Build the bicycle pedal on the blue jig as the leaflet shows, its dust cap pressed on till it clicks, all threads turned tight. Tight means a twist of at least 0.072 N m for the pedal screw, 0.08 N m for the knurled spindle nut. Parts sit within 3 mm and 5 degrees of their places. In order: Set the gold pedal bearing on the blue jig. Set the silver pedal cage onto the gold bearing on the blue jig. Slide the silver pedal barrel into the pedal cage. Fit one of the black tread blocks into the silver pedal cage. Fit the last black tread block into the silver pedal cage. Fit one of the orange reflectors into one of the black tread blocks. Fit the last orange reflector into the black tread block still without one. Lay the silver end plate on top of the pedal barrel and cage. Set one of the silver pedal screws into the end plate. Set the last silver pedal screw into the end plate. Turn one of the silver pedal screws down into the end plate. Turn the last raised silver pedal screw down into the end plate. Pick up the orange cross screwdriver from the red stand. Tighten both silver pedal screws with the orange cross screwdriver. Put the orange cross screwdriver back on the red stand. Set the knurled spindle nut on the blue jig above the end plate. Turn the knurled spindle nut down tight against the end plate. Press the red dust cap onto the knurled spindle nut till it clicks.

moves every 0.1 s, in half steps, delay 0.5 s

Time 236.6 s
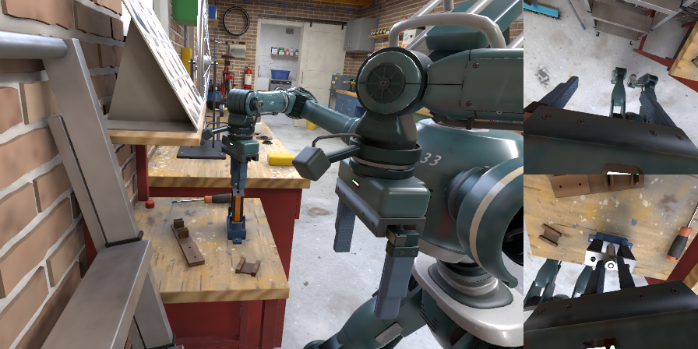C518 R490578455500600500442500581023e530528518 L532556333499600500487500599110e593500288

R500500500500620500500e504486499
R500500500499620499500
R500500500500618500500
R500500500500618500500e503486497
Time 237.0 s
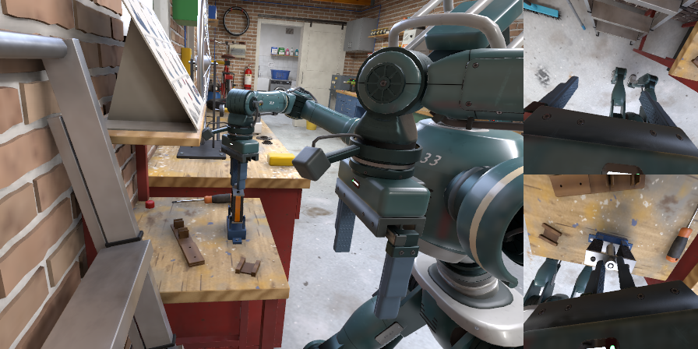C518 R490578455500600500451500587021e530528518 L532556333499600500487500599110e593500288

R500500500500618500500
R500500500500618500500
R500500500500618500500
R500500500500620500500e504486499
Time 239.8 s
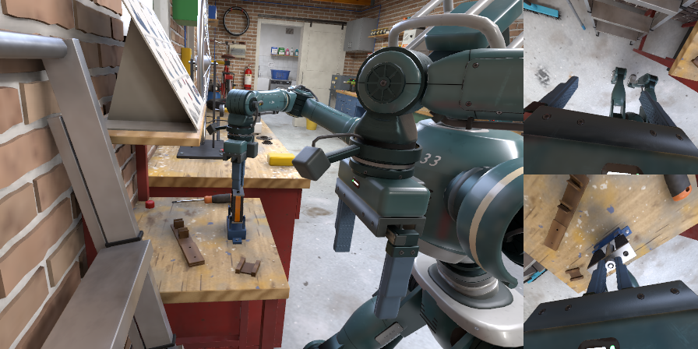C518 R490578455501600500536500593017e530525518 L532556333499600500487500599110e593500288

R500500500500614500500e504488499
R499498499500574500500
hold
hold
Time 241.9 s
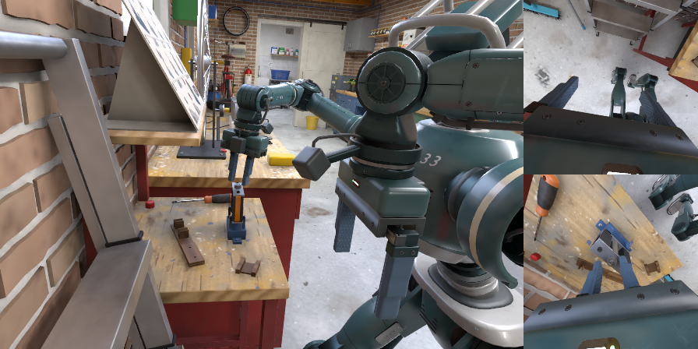C518 R490574456488599498589510456031e536521521 L532556333499600500487500599110e593500288

R434556556490520510500e511520509
R427562546490520510500
R422562537489520508500
R419560531487520507500
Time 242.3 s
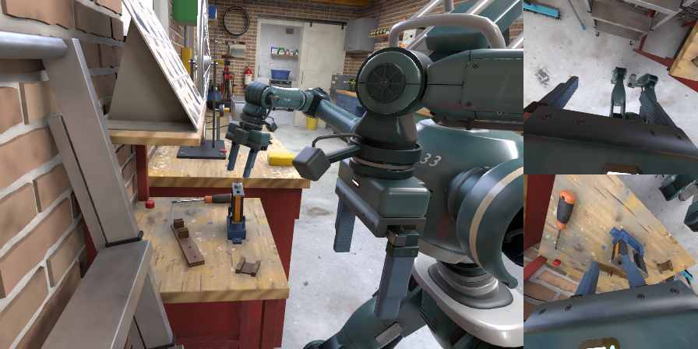C518 R488574470478597493583515446044e547529531 L532556333499600500487499599110e593500288

R412554527486520505500
R408544523486522505500
R401532516486522505500
R398522507487522504500e434496452
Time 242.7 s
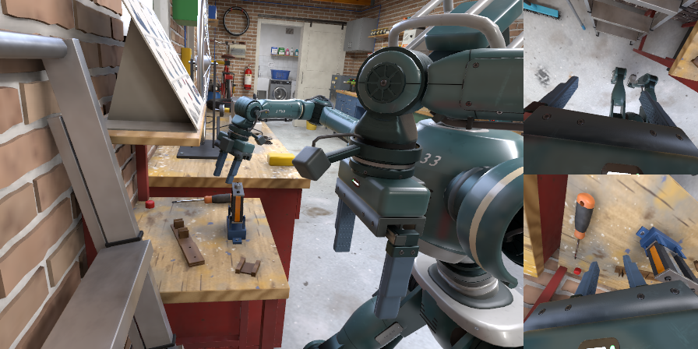C518 R475585483470595489573515433044e551535534 L532556333499600500487500599110e593500288

R391514497489520503500
R393510487490520501500
R403510480493518498500
R415508479496516499500
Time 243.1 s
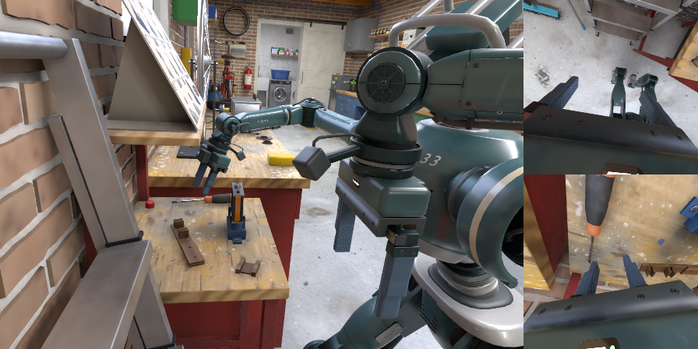C518 R456596489465592485561511422044e543536530 L532556333499600500487500599110e593500288

R438506479496512499500
R463506485494508497500
R483504491
hold
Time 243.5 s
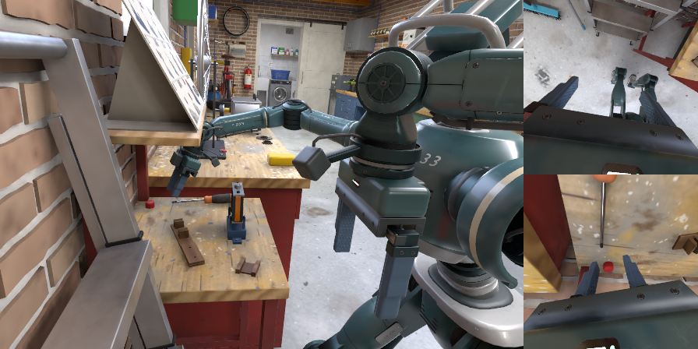C518 R434600490461591483548504412044e527537518 L532556333499600500487500599110e593500288

hold
hold
R499506499
R499512499
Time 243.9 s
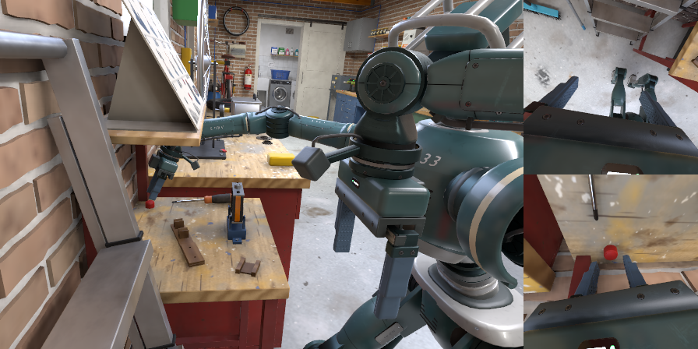C518 R421602487462591484540500408044e516542503 L532556333499600500487500599110e593500288

R500522497
R500524500
R500522500
R500518500
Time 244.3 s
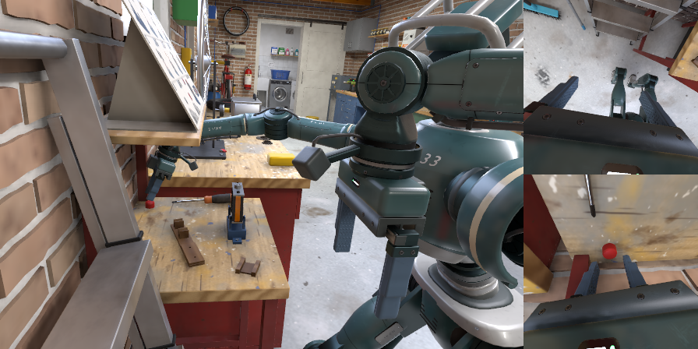C518 R420602487462591483540500408044e515542502 L532556333499600500487500599110e593500288

hold
hold
R500500500500502500460
R500500500500502500460
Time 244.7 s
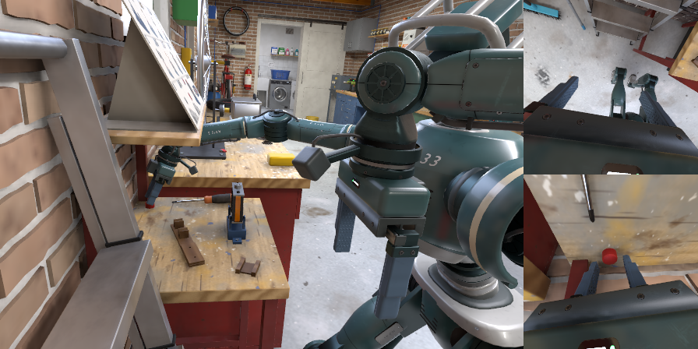C518 R420606486462591483540500408044e515544502 L532556333499600500487500599110e593500288

R500500500500500500460
hold
hold
hold
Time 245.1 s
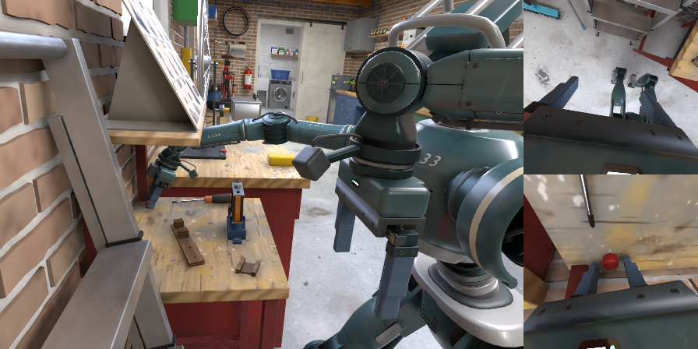C518 R420609486462591483540500408044e515545502 L532556333499600500487500599110e593500288

hold
hold
R504492501501496504500
R513482502503492506500
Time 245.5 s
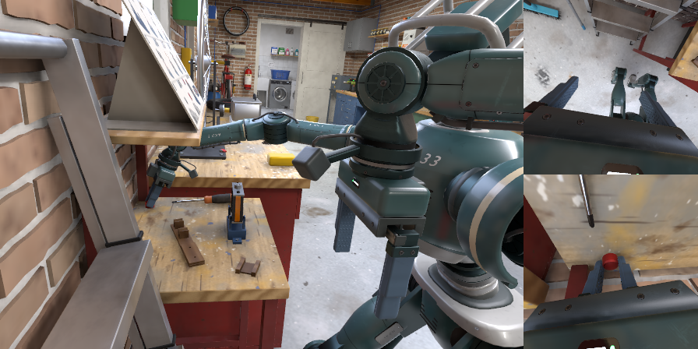C518 R420609486462591483539500408027e515545502 L532556333499600500487500599110e593500288

R535470508503484509500
R561464511504476510500
R583462514501472510500e578470589
R599462513501470510500
R603464508500468508500
R605464504501466507500
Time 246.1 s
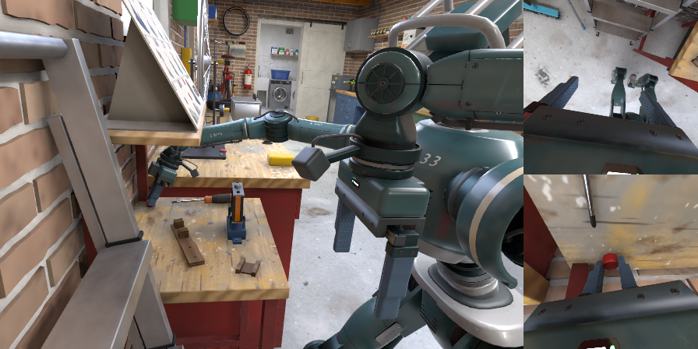C518 R421607487460590483542502409026e516544505 L532556333499600500487500599110e593500288

R603458494503466506500
R602454484504464504500
R595448472506462500500
R587444460504464496500
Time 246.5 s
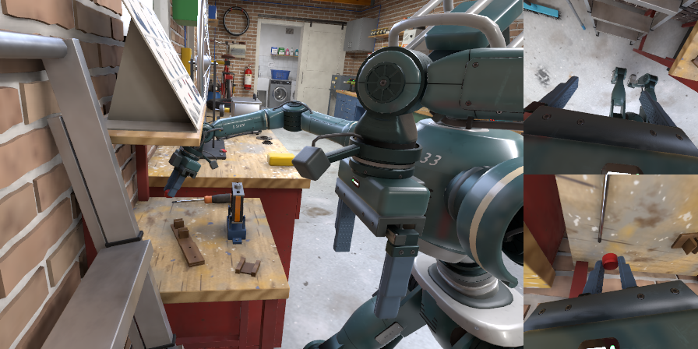C518 R438599489456587477558507419026e532538523 L532556333499600500487500599110e593500288

R580440445504464493500
R573442435504466490500
R566448422504466487500
R561456413503466486500e468470484
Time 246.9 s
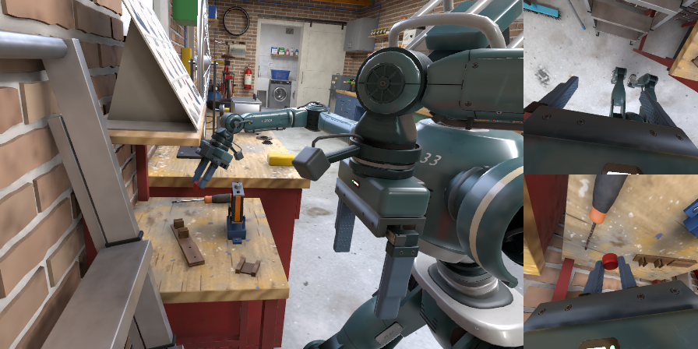C518 R460590488458585468576513436026e551540535 L532556333499600500487500599110e593500288

R549472413502468487500e458466477
R538484416502470487500e454464472
R526496435500476489500
R513504462500484492500
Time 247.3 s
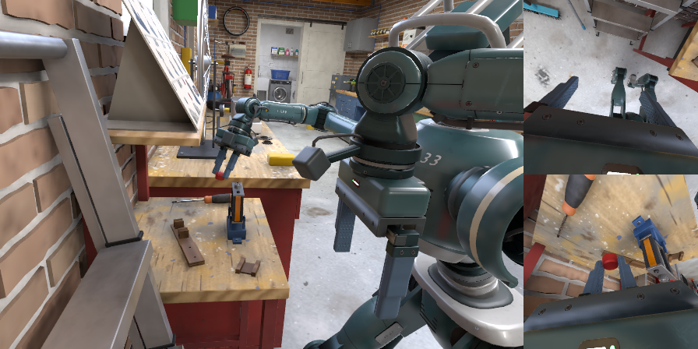C518 R477578477470588462590512457026e556540537 L532556333499600500487500599110e593500288

R504506485499492496500
R501502496
hold
hold
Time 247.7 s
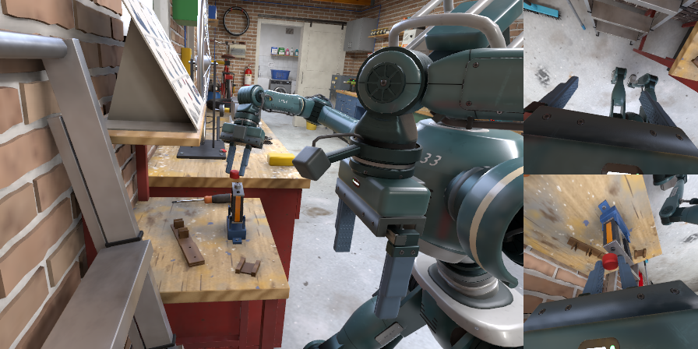C518 R488571459488590459598504480026e548533532 L532556333499600500487500599110e593500288

R500504500
R500510500
R500514500
R500514500
